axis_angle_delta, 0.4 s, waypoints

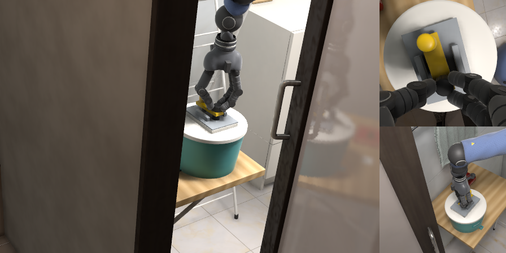R 777 -271 218, 0 0 -100, -98 18 0, 15, tips 0 -20 176, 15 17 177, -15 17 177. Base. Camera 1647 1129 1083, -42 -75 -50, -89 44 10

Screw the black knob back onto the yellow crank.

position: -0.2 0.1 0.0; rotation: 0.00 -0.01 -1.00 44.7; gripper: 0.0; thumb: 0.0 3.0 -1.5; index: 0.0 -2.3 -1.0; middle: 0.0 -2.2 -0.9
base: 0.0 0.0 0.1
